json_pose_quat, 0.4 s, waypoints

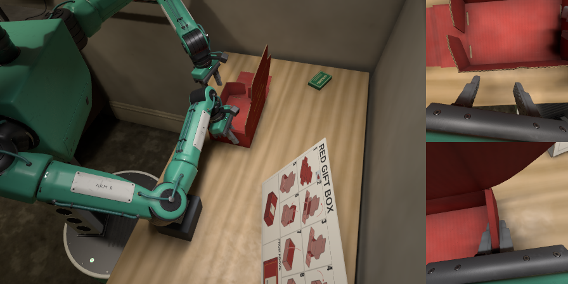R 608 78 34, 48 -15 -86, -29 -96 1, 8. L 528 275 100, 24 -6 -97, -51 -86 -7, 60. Base. Camera 618 -582 905, -9 59 -80, 100 3 -8
{"right": {"position": [0.608, 0.078, 0.034], "rotation": [0.042, 0.955, -0.140, 0.258], "gripper": 0.008}, "left": {"position": [0.528, 0.275, 0.100], "rotation": [0.002, -0.955, 0.268, -0.125], "gripper": 0.060}, "base": [0.000, 0.000, 0.000]}

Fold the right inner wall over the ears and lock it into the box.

{"right": {"position": [0.608, 0.077, 0.032], "rotation": [0.044, 0.955, -0.137, 0.257], "gripper": 0.000}, "left": {"position": [0.549, 0.293, 0.126], "rotation": [0.036, -0.848, 0.519, -0.106], "gripper": 0.087}}
